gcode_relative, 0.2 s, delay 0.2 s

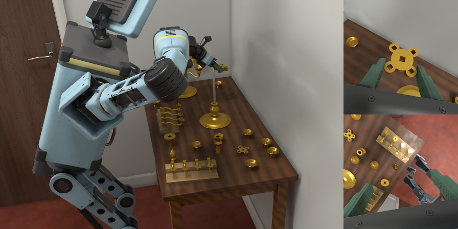R 338 -149 383, 0 0 -100, -70 -71 0, 110. L 616 335 237, 67 22 -71, 31 -95 0, 58. Base. Camera 179 -1474 1055, 9 86 -50, 99 -15 -8

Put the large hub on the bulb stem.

T2 G91 G1 X-22.5 Y-37.2 Z30.6 A-0.1 B0.1 C-9.0 S47.8
